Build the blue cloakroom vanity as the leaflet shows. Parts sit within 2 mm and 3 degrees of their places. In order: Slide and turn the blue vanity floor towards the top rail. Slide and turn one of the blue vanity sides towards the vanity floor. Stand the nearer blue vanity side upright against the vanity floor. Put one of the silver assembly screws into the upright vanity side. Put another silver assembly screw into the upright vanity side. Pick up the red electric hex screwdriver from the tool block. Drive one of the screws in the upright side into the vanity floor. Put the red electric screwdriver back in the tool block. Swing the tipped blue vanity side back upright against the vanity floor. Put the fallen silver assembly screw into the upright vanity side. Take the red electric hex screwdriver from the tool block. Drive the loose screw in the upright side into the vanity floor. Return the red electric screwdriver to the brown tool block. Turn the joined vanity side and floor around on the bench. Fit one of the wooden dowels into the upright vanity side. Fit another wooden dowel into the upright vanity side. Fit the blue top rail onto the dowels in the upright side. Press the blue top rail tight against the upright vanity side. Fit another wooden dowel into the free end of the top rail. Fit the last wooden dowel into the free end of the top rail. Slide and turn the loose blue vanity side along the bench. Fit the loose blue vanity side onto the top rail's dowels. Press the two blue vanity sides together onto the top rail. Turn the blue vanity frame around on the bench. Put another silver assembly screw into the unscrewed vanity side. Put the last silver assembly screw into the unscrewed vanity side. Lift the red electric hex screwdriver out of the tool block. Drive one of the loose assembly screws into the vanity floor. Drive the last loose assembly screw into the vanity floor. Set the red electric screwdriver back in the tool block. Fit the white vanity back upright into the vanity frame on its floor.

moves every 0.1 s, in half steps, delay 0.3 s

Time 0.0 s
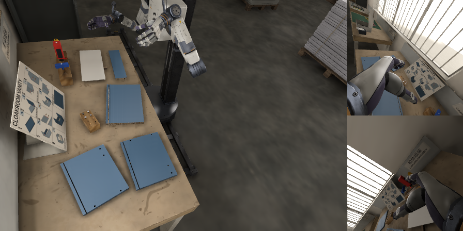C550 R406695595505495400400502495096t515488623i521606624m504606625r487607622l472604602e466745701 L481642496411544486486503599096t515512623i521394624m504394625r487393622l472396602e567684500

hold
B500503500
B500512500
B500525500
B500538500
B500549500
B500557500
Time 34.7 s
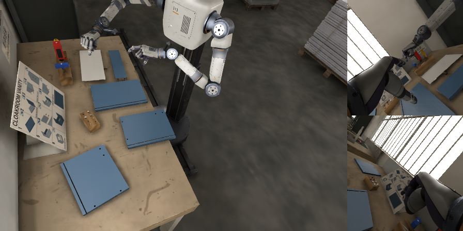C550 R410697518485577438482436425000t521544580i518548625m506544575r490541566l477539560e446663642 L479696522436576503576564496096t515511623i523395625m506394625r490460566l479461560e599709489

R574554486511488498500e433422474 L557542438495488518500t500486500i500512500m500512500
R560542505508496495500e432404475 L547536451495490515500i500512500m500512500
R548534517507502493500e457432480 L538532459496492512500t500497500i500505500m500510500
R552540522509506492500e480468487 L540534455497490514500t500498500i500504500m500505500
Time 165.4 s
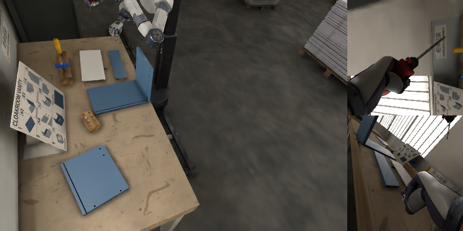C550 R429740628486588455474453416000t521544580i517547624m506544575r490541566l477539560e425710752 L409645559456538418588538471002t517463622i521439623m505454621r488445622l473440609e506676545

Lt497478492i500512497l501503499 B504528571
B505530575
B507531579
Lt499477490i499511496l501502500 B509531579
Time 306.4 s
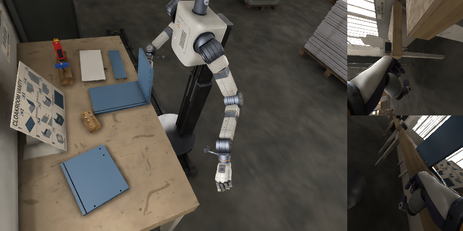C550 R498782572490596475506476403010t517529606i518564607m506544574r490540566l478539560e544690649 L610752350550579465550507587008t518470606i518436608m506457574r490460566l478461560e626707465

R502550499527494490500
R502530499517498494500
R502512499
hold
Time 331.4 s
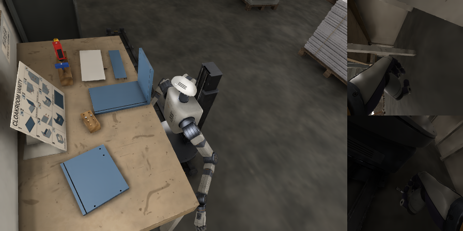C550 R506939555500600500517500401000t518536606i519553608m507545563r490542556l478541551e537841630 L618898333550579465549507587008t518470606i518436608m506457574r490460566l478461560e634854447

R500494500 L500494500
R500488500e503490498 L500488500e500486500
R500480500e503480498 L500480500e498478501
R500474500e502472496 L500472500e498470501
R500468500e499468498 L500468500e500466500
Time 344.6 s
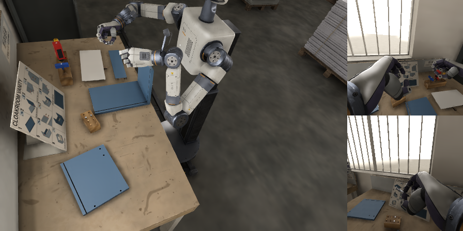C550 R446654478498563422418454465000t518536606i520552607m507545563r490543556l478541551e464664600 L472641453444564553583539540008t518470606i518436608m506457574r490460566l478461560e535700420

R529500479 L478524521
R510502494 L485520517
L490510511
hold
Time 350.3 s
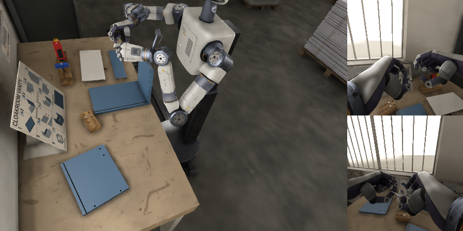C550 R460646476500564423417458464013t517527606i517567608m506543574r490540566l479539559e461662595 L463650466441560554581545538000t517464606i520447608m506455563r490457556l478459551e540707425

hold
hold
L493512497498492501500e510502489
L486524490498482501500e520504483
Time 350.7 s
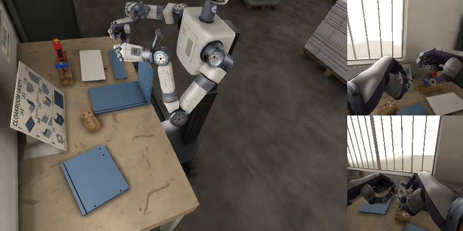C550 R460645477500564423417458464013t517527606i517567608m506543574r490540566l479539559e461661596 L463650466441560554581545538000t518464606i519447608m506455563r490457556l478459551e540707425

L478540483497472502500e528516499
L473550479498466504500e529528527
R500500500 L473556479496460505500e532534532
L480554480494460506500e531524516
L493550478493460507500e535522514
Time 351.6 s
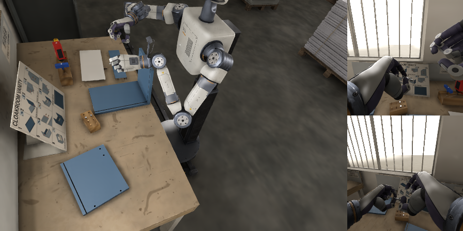C550 R460645477500564423417458464013t517527606i517567608m506543574r490540566l479539559e461661596 L455667458422558523557551565000t518464606i519447608m506455563r490457556l478459551e552715430

L553536478481466512500
L566534482476472511500
L577534487471478511500
L591538497470488512500
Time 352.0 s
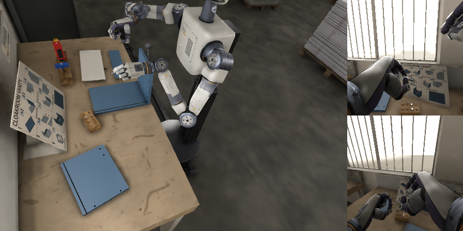C550 R460645477500564423417458464013t517527606i517567608m506543574r490540566l479539559e461661596 L461675453415553497536561571000t518464606i519447608m506455563r490457556l478459551e564721436

L600540505470498512500
L604542515470510509500
L602542523472518508500e633446425
L596544529475526509500e615428415
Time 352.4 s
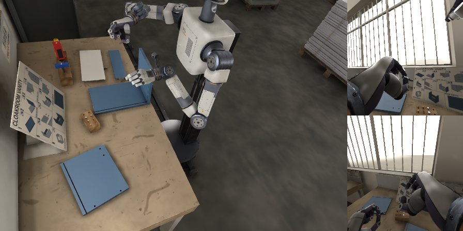C550 R460645477500564423417458464013t517527606i517567608m506543574r490540566l479539559e461661596 L477682450413543477522576561000t518464606i519447608m506455563r490457556l478459551e588722433

L593546531479532508500e595414411
L591546535481536507500e577408413
L590544533483536506500e556406420
L587542532486538504500
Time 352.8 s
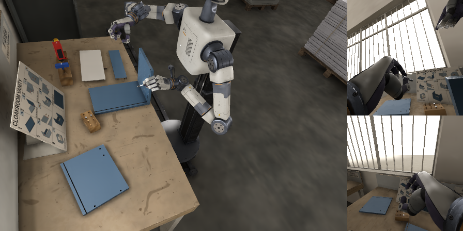C550 R460645477500564423417458464013t517527606i517567608m506543574r490540566l479539559e461661596 L498690455407533482523587543000t518464606i519447608m506455563r490457556l478459551e612708417

L587542532489538505500
L585542534490538504500
L582538533490538504500e501438452
L568532525492532503500e494452461
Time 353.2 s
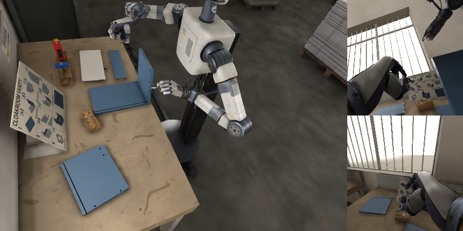C550 R460645477500564423417457464013t517527606i517567608m506543574r490540566l479539559e461661596 L516698463404529503529592526000t518464606i519447608m506455563r490457556l478459551e621690403

L548524517494524502500
L525514510
L509506504498506501500
L500500500
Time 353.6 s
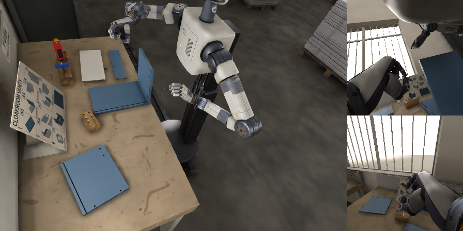C550 R460645477500564423417458464013t517527606i517567608m506543574r490540566l479539559e461661596 L532705469407528524531594514000t518464606i519447608m506455563r490457556l478459551e621681396

hold
hold
hold
hold
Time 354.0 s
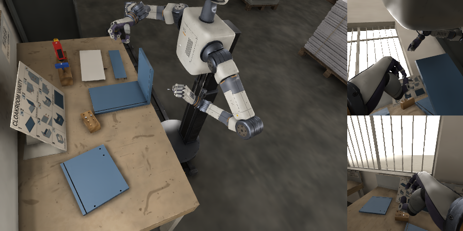C550 R460645477500564423417458464013t517527606i517567608m506543574r490540566l479539559e461661596 L534706471408527528531594511000t518464606i519447608m506455563r490457556l478459551e621680395

B500494500
B500483499
B500469498
B500458497
B500448497
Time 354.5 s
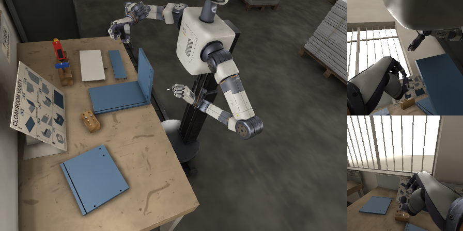C550 R460645477500565424417458464013t517527606i517567608m506543574r490540566l479539559e460661599 L533706471408527528531594512000t518464606i519447608m506455563r490457556l478459551e619680398

B501440496
B501436496
B501433496
B501434496
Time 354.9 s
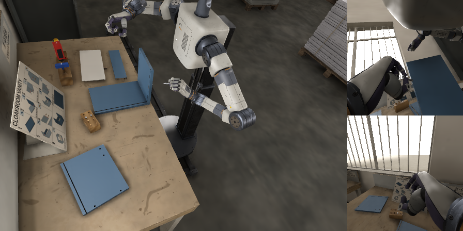C550 R452645496500564423417458465013t517527606i517567608m506543574r490540566l479539559e453661619 L525706489408527528531594511000t518464606i519447608m506455563r490457556l478459551e610680416

B501437496
B501442497
B501450497
B501459498
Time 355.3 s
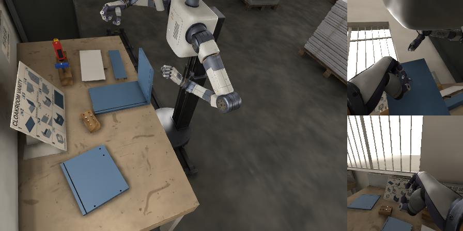C550 R440645523499564423416458466013t517527606i517567608m506543574r490540566l479539559e443661645 L514706515408527529532594511000t518464606i519447608m506455563r490457556l478459551e598680441

B501470498
B501483499
hold
hold
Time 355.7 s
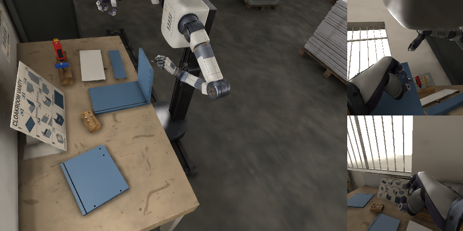C550 R432645543498564423416458466013t517527606i517567608m506543574r490540566l479539559e436661663 L505706534409528530532594510000t518464606i519447608m506455563r490457556l478459551e590680457

hold
hold
hold
hold
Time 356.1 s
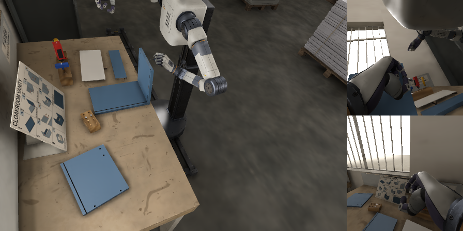C550 R431645545498564423416458466013t517527606i517567608m506543574r490540566l479539559e436661664 L504706536409527530532594511000t518464606i519447608m506455563r490457556l478459551e589680458

L498500501
hold
hold
hold
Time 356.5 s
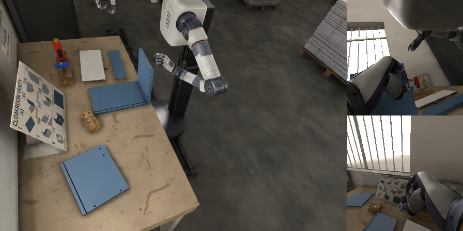C550 R431645545498564423416458467013t517527606i517567608m506543574r490540566l479539559e436661664 L504706537409527530532594510000t518464606i519447608m506455563r490457556l478459551e589680458

hold
Rt502501500i500502501
Rt520511503i499515507m499500511r500499504l500500501
Rt540529497i500541509m498520540r499504528l500498509
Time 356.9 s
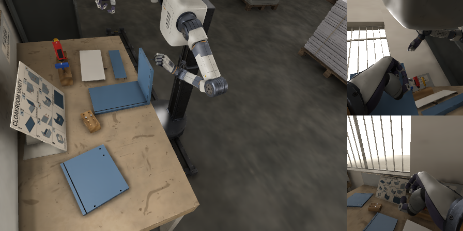C550 R431645545498564423416458467013t517527606i517567608m506543574r490540566l479539559e435661664 L504706536409527530532594511000t518464606i519447608m506455563r490457556l478459551e589680458

Rt544546485i503560497m497570548r494541552l494515536
Rt527555471i509552486m499602517r490593533l484556541
Rt498551469i508529484m500582489r491596501l478579516
Rt490531479i506510492r499561479l486562492
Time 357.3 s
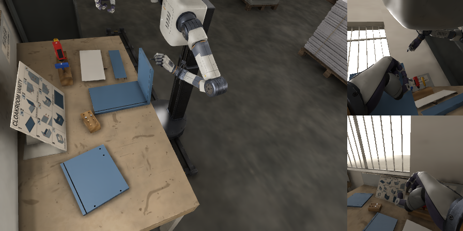C550 R431645545498564423416458466014t549545608i516597618m505552605r491540585l479537566e435661664 L504706536409527530532594511000t518464606i519447608m506455563r490457556l478459551e589680458

Rt492513490i502502498r502515489l495530483
Rt497497503i496483514m500486509r502499500l500508493
Rt495482512i491453525m499441518r502469517l502489508
Rt485468514i493424521m501406490r505421507l510447513
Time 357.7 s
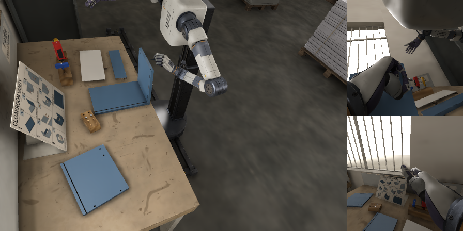C550 R431645545498564423416458466026t560601575i525638602m504647608r481641601l459615593e435661664 L504706536409527530532594511000t518464606i519447608m506455563r490457556l478459551e589680458

Rt474458505i497429507m502419456r507408468l517424487
Rt471461495i501455497m501459453r506438450l514440461
Rt479473493i501485497m500491474l512476460
Rt489488497i500498499m501499492
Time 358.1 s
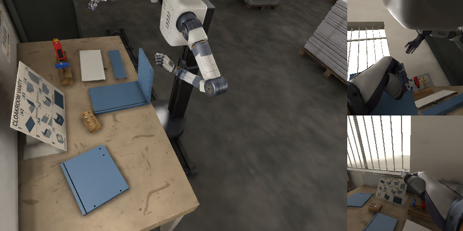C550 R431645545498564423416458467000t548579588i517576629m506565614r486579617l465581604e435661664 L504706536409527530532594511000t518464606i519447608m506455563r490457556l478459551e589680458

Rt493497497i500499500r500500494l501500494
R502508499501500502500t497499499i500498499 L501508497498498501500
R509524499503496505500t499499499 L504524488498492504500
R519548497507494507500t499499499 L507548477495484508500
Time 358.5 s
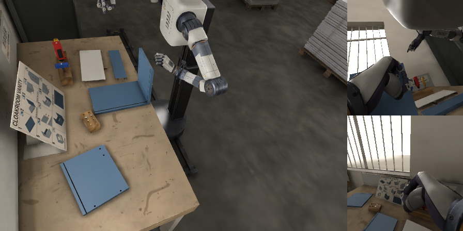C550 R431645545498564423416458467000t523546582i517550625m506544575r490539569l478539561e435661664 L504706536409527530532594511000t518464606i519447608m506455563r490457556l478459551e589680458

R528576496510490512500 L511574465491476513500
R536596496514488515500 L514590455488470515500
R538604497515486516500e523542514 L517592452485468514500
R537604495515486516500e522540512 L517586452481468512500
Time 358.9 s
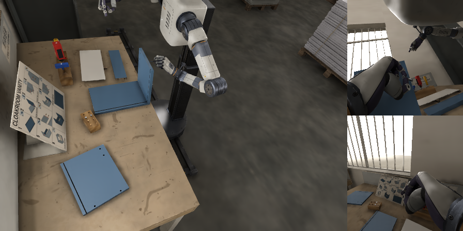C550 R433652545498567426418456463000t521545581i517548624m506544575r490540566l478539560e437665665 L505712533406525523527596511000t518464606i519447608m506455563r490457556l478459551e590685462

R537604495513486518500e524542508 L516578450477470512500
R539606494515486516500e525546506 L516572450473472510500
R539602494515488516500e523544502 L515562453472474508500t499495498
R537602495515488516500 L515552457470476505500
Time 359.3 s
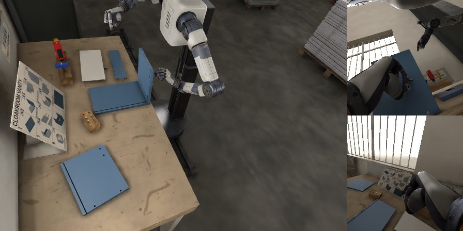C550 R441673544496574433428451451000t521545581i517548624m506544575r490540566l478539560e442674667 L508730522401516500516599504000t518464606i519447608m506455563r490457556l478459551e590694471

R538604497515486516500 L516542459467480504500
R538606497515486516500 L518534460466482503500
R537604495513486518500e526540496 L517528463463486502500
R539604494513488518500e525540491 L516524469462488500500
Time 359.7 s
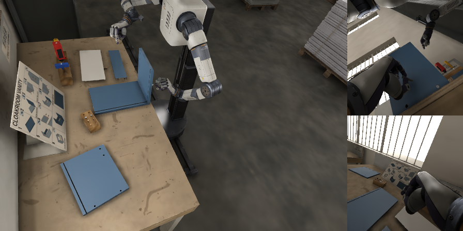C550 R448694543493580440439449440000t521545581i517548624m506544574r490540566l478539560e447683668 L511742512402508480510599486000t517464606i519447608m506455563r490457556l478459551e590699476

R537604495515488516500 L513520473462488500500
R539604494515486516500 L512524481464488499500
R538604497515486516500 L507534493466490498500
R537596498514488515500e524534485 L499536498473492498500
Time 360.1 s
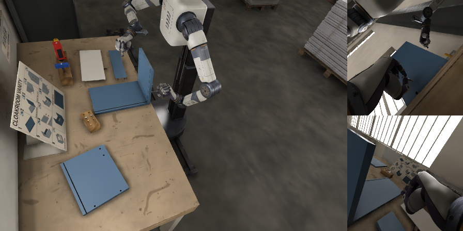C550 R456715543488584447451449429000t521545581i517548624m506544574r490540566l478539560e453692666 L514747504405499470511592463000t517464606i519447608m506455563r490457556l478459551e590700476

R529576498510490512500e518524487 L484522494486496500500
R518550498507494507500 L474506488
R509524499 L474500488
R502506499 L481500493
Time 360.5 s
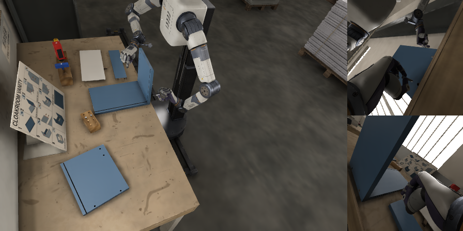C550 R463736542483588455463452420000t521545581i517548624m506544574r490540566l478539560e458699663 L515753502407493465514582445000t517464606i519447608m506455563r490457556l478459551e589703479

R500500500500500500500 Lt501494498
hold
hold
L495500496
